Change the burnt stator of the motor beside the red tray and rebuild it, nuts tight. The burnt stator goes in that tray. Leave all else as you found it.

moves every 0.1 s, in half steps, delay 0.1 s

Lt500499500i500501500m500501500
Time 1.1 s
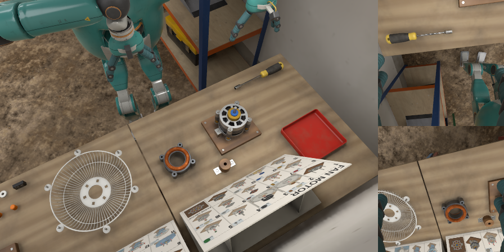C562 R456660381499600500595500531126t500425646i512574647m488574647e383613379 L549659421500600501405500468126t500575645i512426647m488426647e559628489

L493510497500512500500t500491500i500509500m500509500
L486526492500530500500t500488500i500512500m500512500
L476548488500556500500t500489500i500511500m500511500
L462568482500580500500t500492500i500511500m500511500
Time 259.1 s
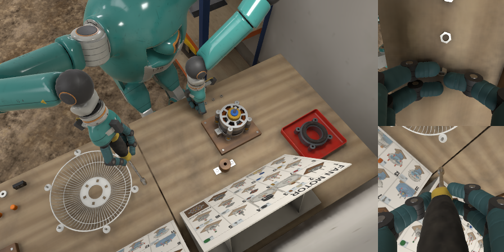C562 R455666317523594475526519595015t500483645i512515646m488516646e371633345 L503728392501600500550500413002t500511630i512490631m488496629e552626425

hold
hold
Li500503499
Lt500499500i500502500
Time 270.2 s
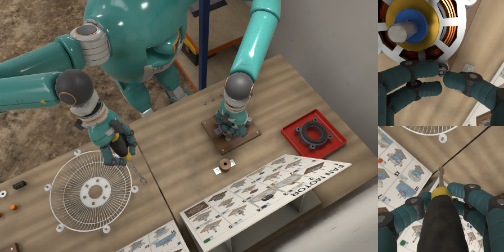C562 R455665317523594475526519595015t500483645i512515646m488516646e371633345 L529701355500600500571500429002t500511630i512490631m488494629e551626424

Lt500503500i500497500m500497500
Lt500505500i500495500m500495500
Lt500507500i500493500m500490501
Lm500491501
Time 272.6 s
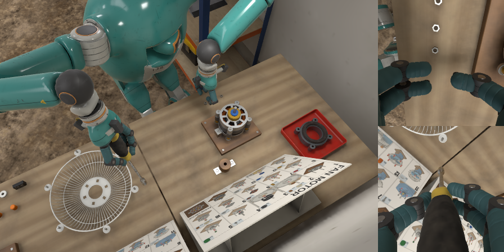C562 R455666317523594475526519595015t500483645i512515646m488516646e371633345 L511714394500600500550500413020t500519629i512482631m488483630e560618438

L494556511
L497534507
L498514502
hold
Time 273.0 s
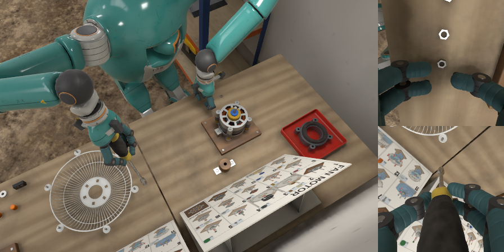C562 R455665317523594475526519595015t500483645i512515646m488516646e371633345 L510725396500600500550500413020t500519629i512482631m488483630e559623432

hold
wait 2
L502504500500488500500
L504508499500474500500
L506510497500468500500
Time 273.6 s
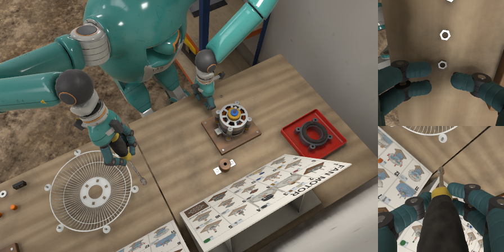C562 R455665317523594475526519595015t500483645i512515646m488516646e371633345 L510725396500600500553500415020t500519629i512482631m488483630e559623432

L504512497500468500500
L502512500500478502500
L500512500
hold
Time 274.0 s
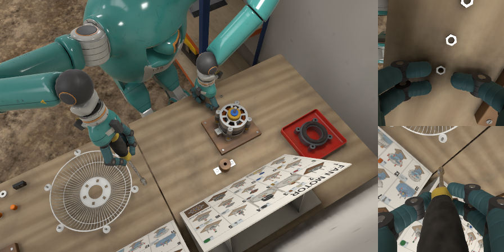C562 R455666317523594475526519595015t500483645i512515646m488516646e371633345 L511728396500600500570500428020t500519629i512482631m488483630e559625431

L500502500
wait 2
Lt500494500i500505500m500505500
hold
Li500505500
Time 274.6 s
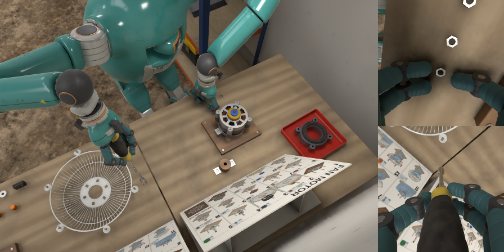C562 R455666317523594475526519595015t500483645i512515646m488516646e371633345 L511729396500600500570500428019t500518629i512483631m488483630e559625431

Lt500497500i500505500m500505500
Lt500497500i500505500m500505500
Li500505500
Lt500497500i500505500m500505500
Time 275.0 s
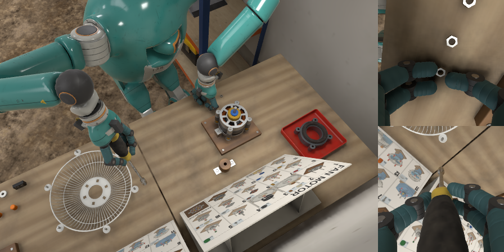C562 R455666317523594475526519595015t500483645i512515646m488516646e371633345 L511729396500600500570500428007t500513629i512489631m488489630e559625431

Lt500501500i500501500m500505500
Lt500500499m500499500
Lt500498498i500503498m500500499
Lt500497498m500500499
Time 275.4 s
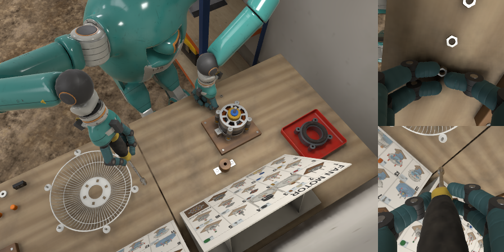C562 R455666317523594475526519595015t500483645i512515646m488516646e371633345 L511729396500600500570500428003t500512630i512491631m488494630e559625431

hold
L500498500t500497499i500504498
L500492500
L500486500m500501500
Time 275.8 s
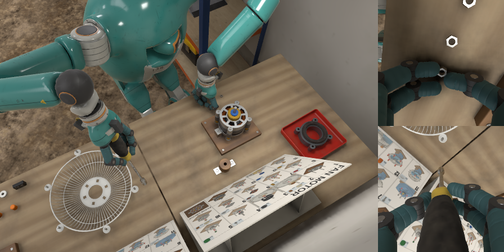C562 R455666317523594475526519595015t500483645i512515646m488516646e371633345 L511728396500600500570500428003t500512629i512491631m488494630e559625432

L500486502
L500490500
hold
hold
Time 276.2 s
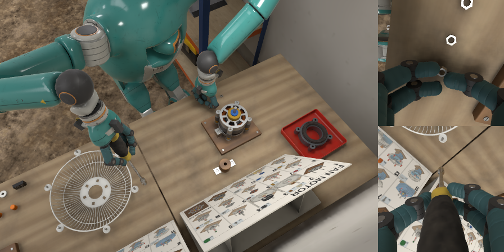C562 R455665317523594475526519595015t500483645i512515646m488516646e371633345 L511726396500600500570500428002t500512629i512491631m488494630e559624433

L500500500
hold
L500492500
L502476500
L506452497
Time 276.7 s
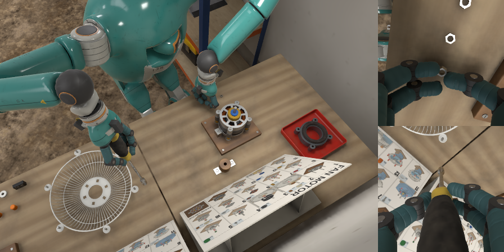C562 R455666317523594475526519595015t500483645i512515646m488516646e371633345 L511724396500600500570500428002t500512630i512491631m488494630e559623433

L510426490e499458531
L514406485500500498500e499452539
L519394482e502454544
L526398477502504500500
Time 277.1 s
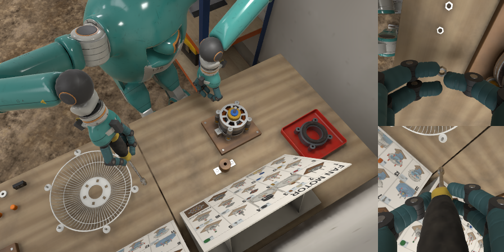C562 R455666317523594475526519595015t500483645i512515646m488516646e371633345 L513707394500600499570499428002t500512630i512491631m488494630e560615439

L538408465500514500500
L556432451500532498500
L572460438500554498500
L581480429500568498500
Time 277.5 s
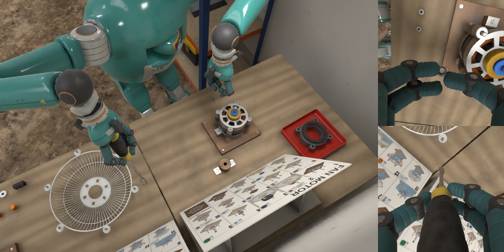C562 R455665317523594475526519595015t500483645i512515646m488516646e371633345 L523690385500600500556500417002t500512630i512491631m488494630e562612446

L586490424500572498500
L581504429500566498500
L568524439500558498500e500542467
L548538459498542498500e500532476
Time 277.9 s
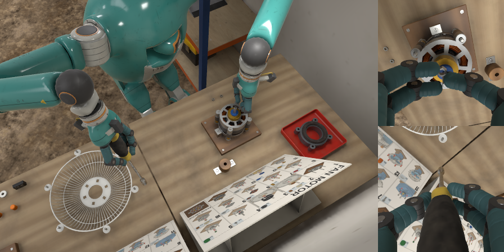C562 R455666317523594475526519595015t500483645i512515646m488516646e371633345 L540688370500600501510501400002t500512630i512491631m488494630e564621441

L523546480498520498500
L505538495498506498500
L500518500
hold
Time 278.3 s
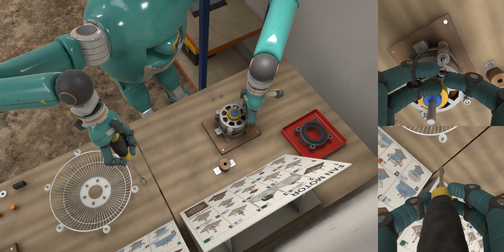C562 R455666317523594475526519595015t500483645i512515646m488516646e371633345 L545697366500600500495500400002t500512630i512491631m488494630e565627437

hold
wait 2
L502512498
L501522496
L502522498
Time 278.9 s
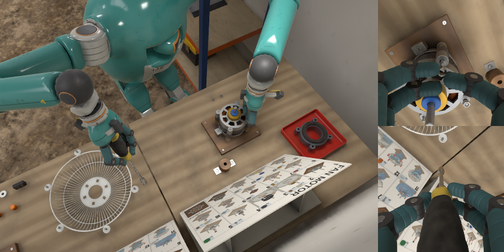C562 R455665317523594475526519595015t500483645i512515646m488516646e371633345 L545698366500600500496500400002t500512630i512491631m488494630e565628437

L502516498
L500512500
L500510500
L500506500
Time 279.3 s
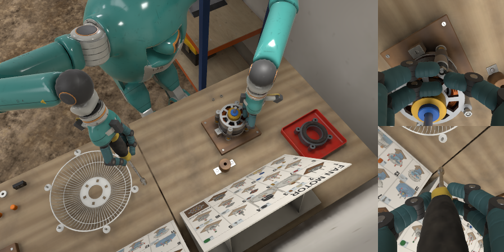C562 R455666317523594475526519595015t500483645i512515646m488516646e371633345 L545701365500600500496500400002t500512630i512491631m488494630e565630436

hold
hold
L500504502500532500500
L501504504500564500500
L501504504500578500500
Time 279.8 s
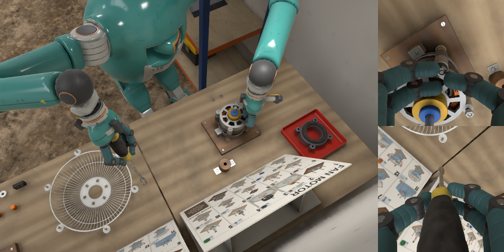C562 R455665317523594475526519595015t500483645i512515646m488516646e371633345 L545702365500600499487499401002t500511629i512490631m488494630e566630436

L501504504500578500500
L503504504500578498500
L503502504500574498500
L502498502500548500500
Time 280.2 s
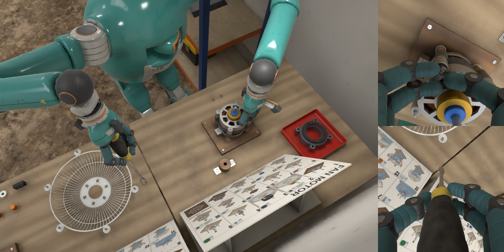C562 R455666317523594475526519595015t500483645i512515646m488516646e371633345 L546702366500600499435500424002t500512629i512490631m488494630e567633437

L500496502
hold
L500496500
hold
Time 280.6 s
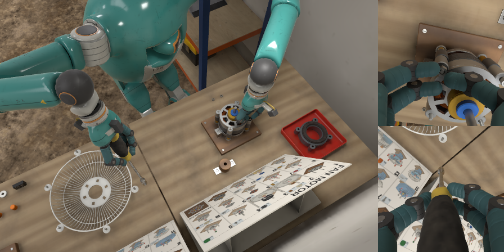C562 R455666317523594475526519595015t500483645i512515646m488516646e371633345 L546701366500600500421500439002t500512630i512491631m488494630e568634437

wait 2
Lt500498499i500502499
Lt500501500i500501500
Lt500502500i500498500m500498500
Lt500503500i500497500m500497500
Lt500504500i500495500m500494500
Lt500506500i500492500m500490501
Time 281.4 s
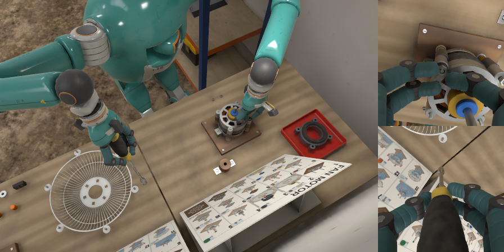C562 R455665317523594475526519595015t500483645i512515646m488516646e371633345 L546701366500600499421500439006t500514630i512489631m488493629e568634437

Lm500491501
Li500496499m500493501
hold
hold
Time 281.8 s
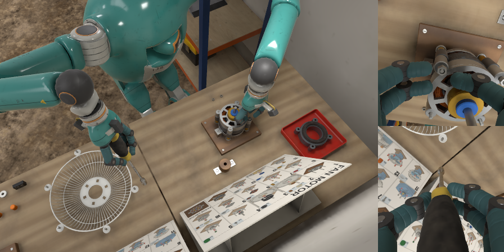C562 R455666317523594475526519595015t500483645i512515646m488516646e371633345 L546701366500600499421500439020t500519630i512482631m488482631e568634437

hold
hold
L500492500e496490499
L500476500
L498454502
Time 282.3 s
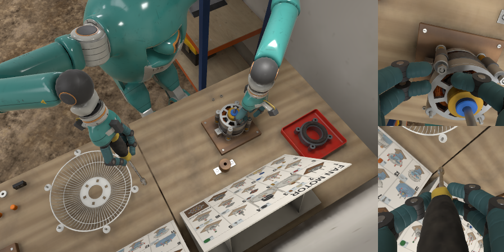C562 R455666317523594475526519595015t500483645i512515646m488516646e371633345 L546700366500600500421500439020t500519630i512482631m488482631e568633437

L495436507
L487440517500484500500
L475464529502454500500
L465486541502434502500
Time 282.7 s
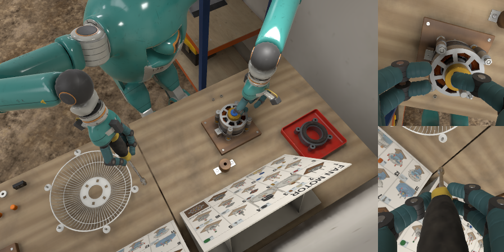C562 R455665317523594475526519595015t500483645i512515646m488516646e371633345 L544688369500600499427499432020t500519630i512482631m488482631e567627440

L462498547500428502500e503468528
L459504552500426502500e501466530
L456504550502426502500e498470525
L456506550502426502500e496472521
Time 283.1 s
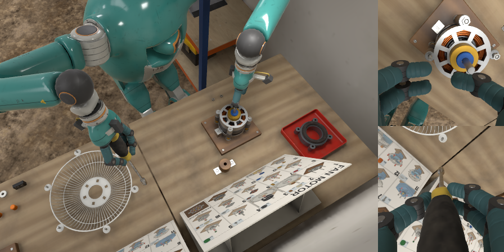C562 R455666317523594475526519595015t500483645i512515646m488516646e371633345 L535688379500600499472499404020t500519630i512482631m488482631e567620446

L456504550502426502500
L460510548502426502500
L465516543502426502500
L467532541500440502500
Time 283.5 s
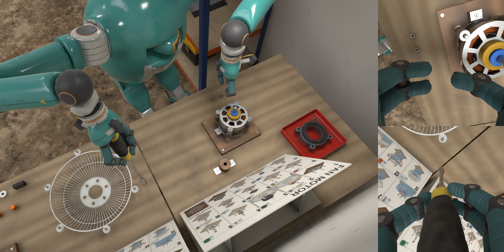C562 R455665317523594475526519595015t500483645i512515646m488516646e371633345 L527690390500600500527500404020t500519630i512482631m488482631e566615450

L468552538500464500500e495496497
L473570531502484500500e497508482
L480586522e501524471
L485596517e502538463
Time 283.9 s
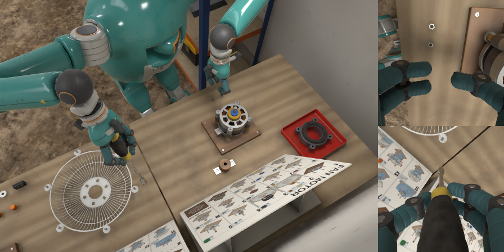C562 R455665317523594475526519595015t500483645i512515646m488516646e371633345 L520702397501600500549499413020t500519630i512482631m488482631e565614449

L487598517500500502500e504546463
L488584514e500538467
Rt500520491i500485494 L492562510
L495538507
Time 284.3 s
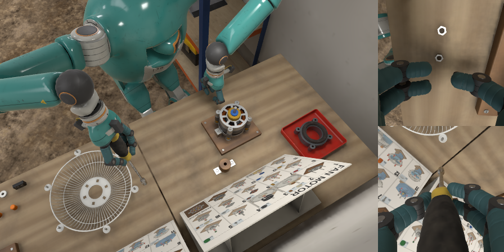C562 R455666317523594475526519595015t500483645i512515646m488516646e371633345 L518722400500600500549500413020t500519630i512482631m488482631e565622441

L498516502
hold
L500500500
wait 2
L502502500500482500500
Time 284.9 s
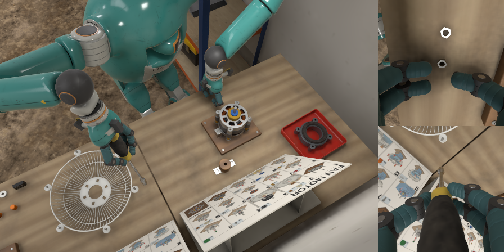C562 R455665317523594475526519595015t500483645i512515646m488516646e371633345 L518725400500600500549500413020t500519630i512482631m488482631e565625439

L504506499500462500500
L506510499500450500500
L504510499502448500500
L502512500502464500500
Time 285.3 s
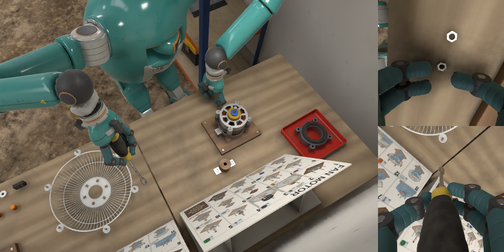C562 R455666317523594475526519595015t500483645i512515646m488516646e371633345 L518726400500600500568499427020t500519630i512482631m488482631e565625439

L502514500500484500500
hold
hold
hold
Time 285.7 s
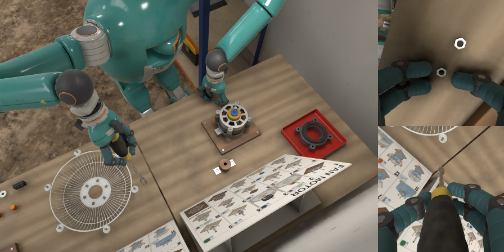C562 R455666317523594475526519595015t500483645i512515646m488516646e371633345 L519729400501600500580500440020t500519630i512482631m488482631e565627438

Lt500493500i500505500m500505500
hold
Li500505500m500505500
Lt500496500i500505500m500505500
Li500505500m500505500
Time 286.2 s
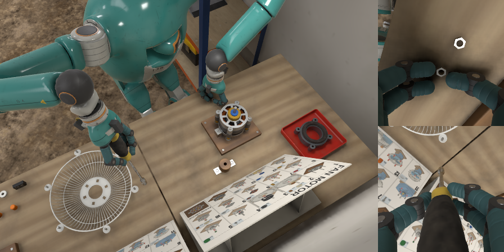C562 R455666317523594475526519595015t500483645i512515646m488516646e371633345 L519729400501600500580500439010t500513630i512487631m488486631e565627438

Lt500497500i500505500m500505500
Lt500496499i500505500m500505500
Lt500501499i500501500m500505500
Lt500499498i500502498m500501499
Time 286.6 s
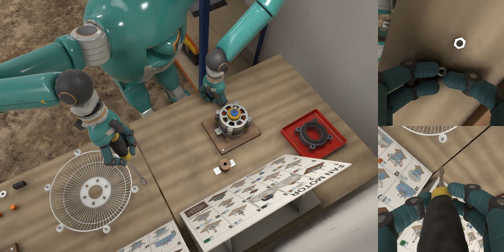C562 R455665317523594475526519595015t500483645i512515646m488516646e371633345 L519729400501600500579499439003t500511631i512490632m488493631e565627438

Lt500497497i500503497m500500498
L500498500i500503498
L500492500t500496498i500504498m500501499
L500488500e497484505
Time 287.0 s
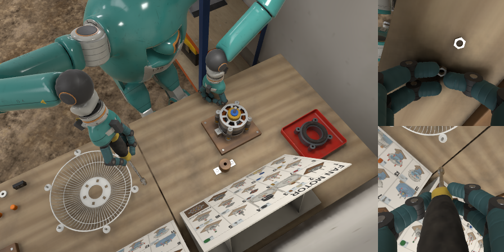C562 R455666317523594475526519595015t500483645i512515646m488516646e371633345 L519729400501600500580500439003t500511629i512490631m488494629e565627438

L500486500
L500490500
L500494500
hold
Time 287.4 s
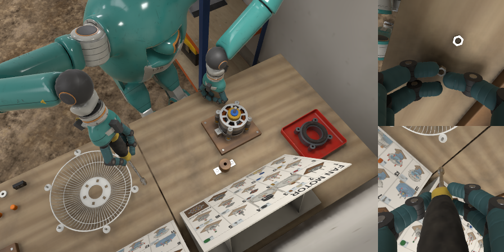C562 R455665317523594475526519595015t500483645i512515646m488516646e371633345 L519726400501600500579500439002t500511629i512490631m488495629e565624439

hold
hold
L500484500
L500466498
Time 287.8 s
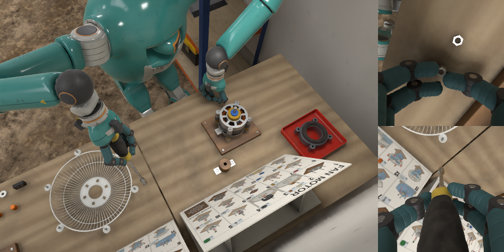C562 R455666317523594475526519595015t500483645i512515646m488516646e371633345 L519724400501600500579500439002t500511629i512490631m488495629e565623440

L501440494
L502418489
L501400486
L501394482500502500500
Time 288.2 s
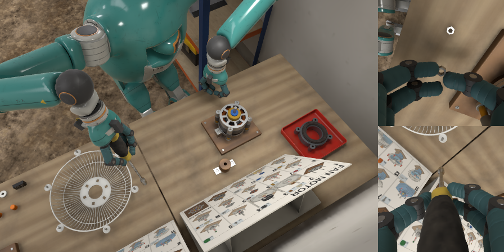C562 R455666317523594475526519595015t500483645i512515646m488516646e371633345 L519711399500600500579500439002t500511629i512490631m488495629e565618444

L502400467500508500500e485462519
L503414447500520500500
L500442423500542498500
L502472408500558498500
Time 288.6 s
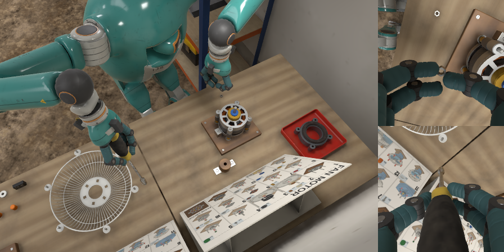C562 R455665317523594475526519595015t500483645i512515646m488516646e371633345 L519690390500600500572500431002t500511629i512490631m488495629e562610448

L502504410500560500500
L501528427500550500500
L500540457498528498500
L500540486498510498500
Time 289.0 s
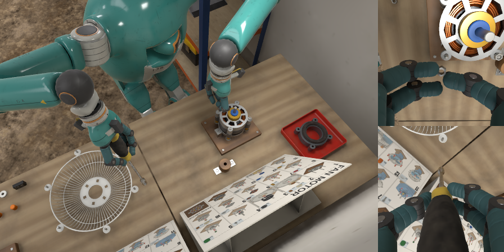C562 R455666316523594475526519595015t500483645i512515646m488516646e371633345 L519692373500600501540501408002t500511629i512490631m488495629e558618435

L500526500t500497499i500506497
hold
hold
hold
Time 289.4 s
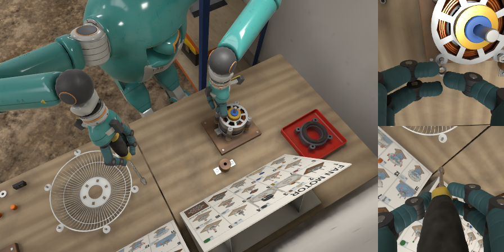C562 R455665317523594475526519595015t500483645i512515646m488516646e371633345 L519697372500600500538500407002t500511630i512490631m488495629e558621433

hold
L502512500
L502522500
L502522502
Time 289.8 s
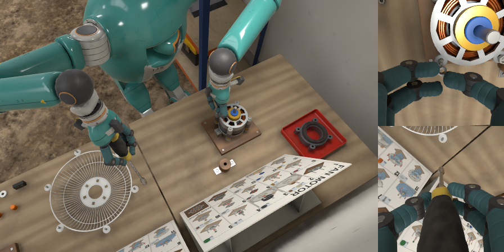C562 R455665317523594475526519595015t500483645i512515646m488516646e371633345 L519698372500600500538500408002t500511630i512490631m488495629e558621433

L502516502
L500512500
L498512500
hold
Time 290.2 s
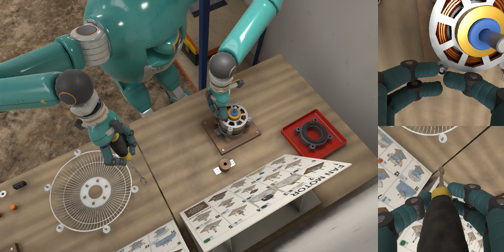C562 R455665317523594475526519595015t500483645i512515646m488516646e371633345 L520701372501600500538500408002t500511630i512490631m488495629e559623432

hold
hold
L500504502500532500500
L499504504500566500500e506510501
L499502504500578500500
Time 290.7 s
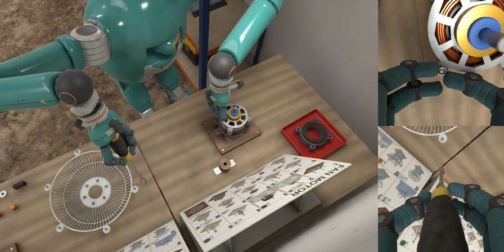C562 R455665317523594475526519595015t500483645i512515646m488516646e371633345 L520702372501600500530500405002t500511630i512490631m488495629e559624432

L501502506500580500500
L501502506498580500500
L501502506498582500500
L503502504500580500500
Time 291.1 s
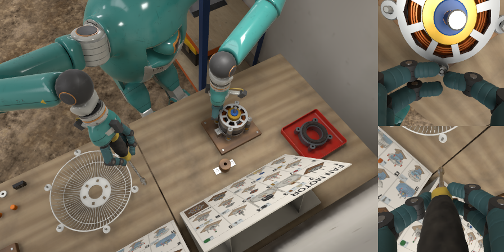C562 R455666317523594475526519595015t500483645i512515646m488516646e371633345 L520702373500600499472500404002t500511630i512490631m488495629e561627433

L503502504500576500500e507508503
L503498504500548500500
L500496502
hold
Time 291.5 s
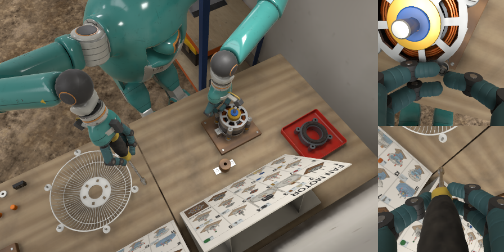C562 R455665317523594475526519595015t500483645i512515646m488516646e371633345 L520702374500600500429499429002t500511631i512491631m488495629e563629434

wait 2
Lt500498499i500502499
Lt500500499i500500501
Lt500502500i500498500m500498500
L500498500t500503500i500497500m500497500
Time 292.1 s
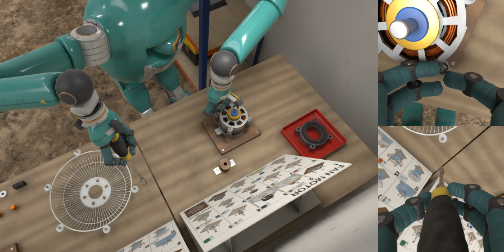C562 R455665317523594475526519595015t500483645i512515646m488516646e371633345 L520701374500600500429500430002t500511630i512490631m488495629e563629434

Lt500506500i500494499m500492500
Lt500507499i500493499m500490501
Lt500505499m500491501
Lm500494501
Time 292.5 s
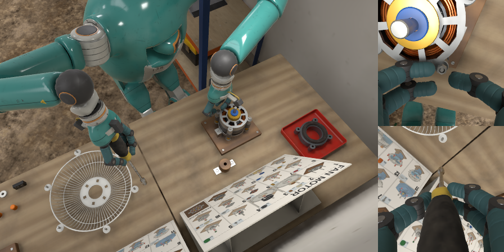C562 R455666317523594475526519595015t500483645i512515646m488516646e371633345 L520701374500600500429500430015t500518630i512485630m488487629e563629434

Lm500497501
hold
L500492500
L500478500
L500458502
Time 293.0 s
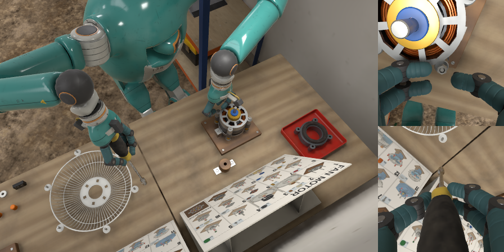C562 R455666317523594475526519595015t500483645i512515646m488516646e371633345 L520701374500600500429500430020t500519629i512482630m488483630e563629434

L501438506
L504438513500486500500
L507460525500462500500
L506484535502442500500
